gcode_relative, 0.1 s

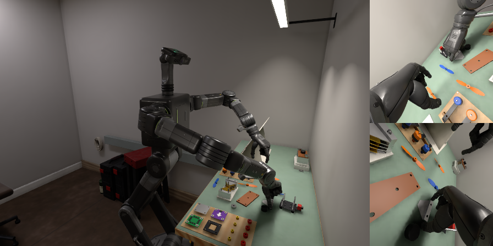R 538 -37 865, 27 -4 -96, 13 99 0, 45, tips 15 6 125, 15 87 125, 6 43 75, -10 40 66, -21 39 59. L 475 150 992, -1 0 -100, -89 46 1, 43, tips 15 -7 125, 15 -86 126, 6 -43 74, -10 -40 66, -22 -39 59. Base. Camera 437 -945 1463, -34 91 -25, 94 35 0

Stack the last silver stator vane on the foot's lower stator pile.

T1 G91 G1 X0.0 Y0.0 Z0.0 A0.0 B0.0 C0.0 S26.5
T1 M100 (thumb) -0.5 1.0 -0.1
T1 M100 (index) -0.4 -2.7 -0.1
T2 G91 G1 X0.0 Y0.0 Z0.0 A0.0 B0.0 C0.0 S42.2
